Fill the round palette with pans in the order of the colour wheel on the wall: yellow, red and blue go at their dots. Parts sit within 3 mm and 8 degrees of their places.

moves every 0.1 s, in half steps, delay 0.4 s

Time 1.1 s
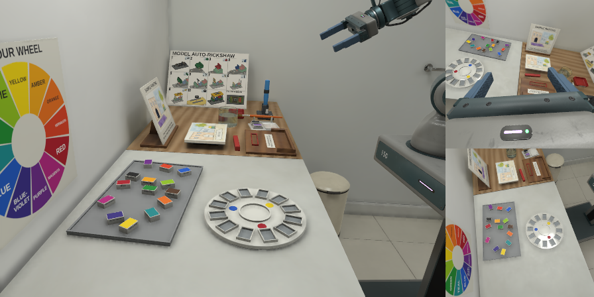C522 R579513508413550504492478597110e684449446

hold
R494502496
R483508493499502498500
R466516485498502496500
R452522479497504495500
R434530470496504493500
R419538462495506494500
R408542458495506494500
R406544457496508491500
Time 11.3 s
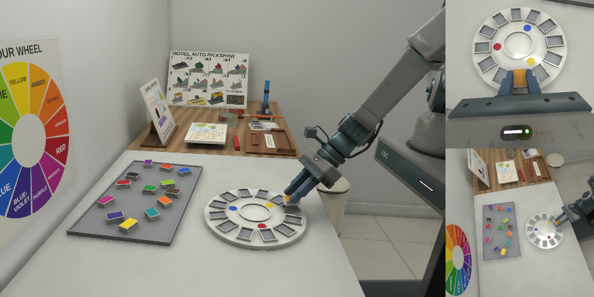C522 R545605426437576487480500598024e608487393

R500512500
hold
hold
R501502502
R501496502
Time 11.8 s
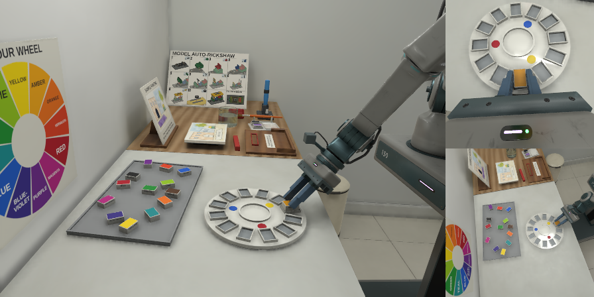C522 R545607426436576486479501598024e606489392

R499498503
R500504500
R500510500
R500510500
hold
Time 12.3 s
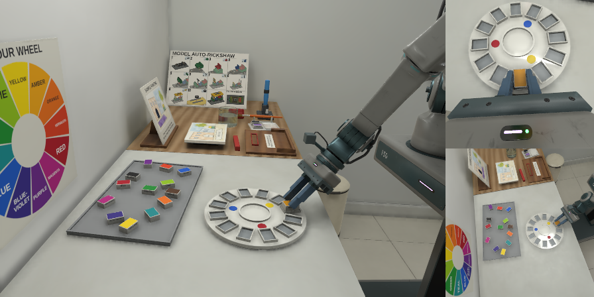C522 R545607426437576487479500598024e607488393

R500504500
hold
hold
R500502500500500500510
hold
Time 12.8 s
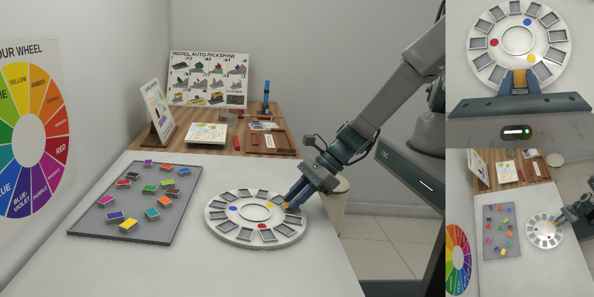C522 R545608427437576487480500598024e606490392

hold
hold
R500492500
R500480500
R487468500500498500500
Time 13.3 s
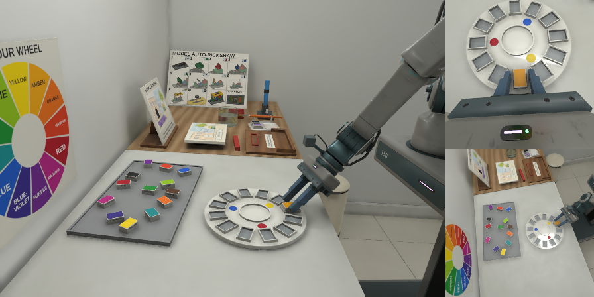C522 R545609427437576487480500598034e606491391

R468460502500494500500
R438458501500488500517
R412462503500484500500
R394470503500482500500
R388478503500480500500e446496558
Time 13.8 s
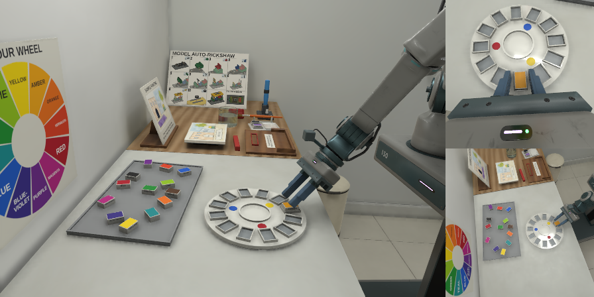C522 R542603426437576486478500598034e607485396

R387482502500478500500e444508554
R388488503500478500500e442518550
R387492502500480500500e441526549
R387496502500480500500e440536545
R387498502500480500500e440548541
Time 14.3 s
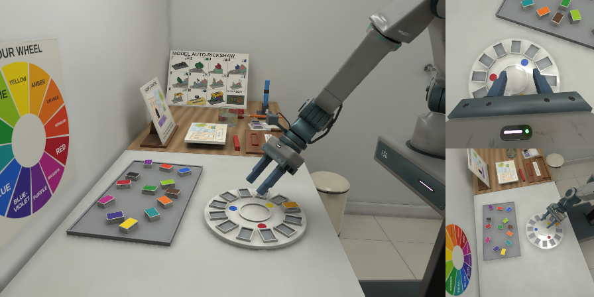C522 R517596427440576476462500593051e595481410

R388504503499480498500e439560539
R390508503500480500500e438572537
R391514500500480500500e440582536
R403520498500482500500e444586536
R424526499500484500500e454580534
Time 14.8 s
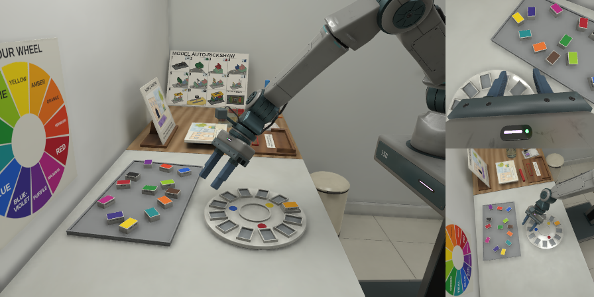C522 R487595427446577465446500584051e580491422

R450528498498490501500
R472524498498494501500
R488516497
R497508499
hold
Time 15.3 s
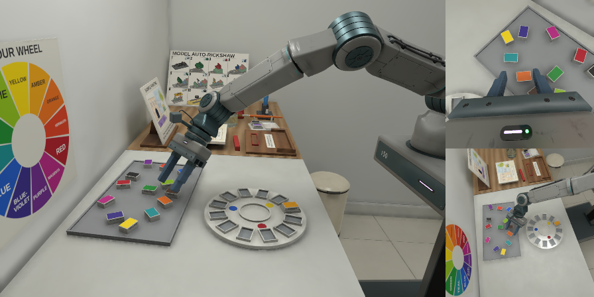C522 R465600428452577458435500576051e567511430

hold
hold
R503512501
R503526501
R504534503
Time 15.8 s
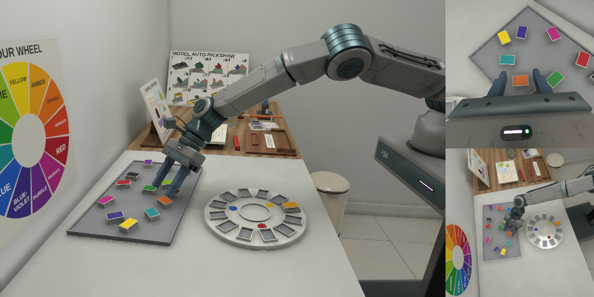C522 R464602428452577457434500575051e566514432

R501528502
R500518500
R500512500
hold
hold
hold
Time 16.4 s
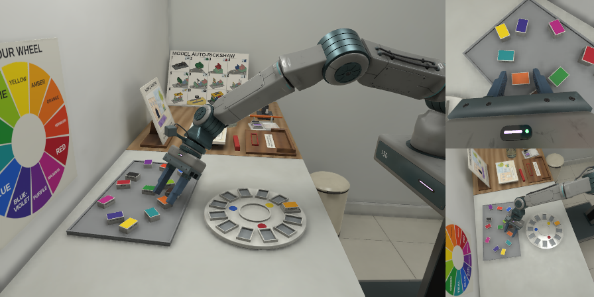C522 R464608428452577457434500575051e565517432

R500500500500500500482
hold
hold
R500500500500500500495
R500492500
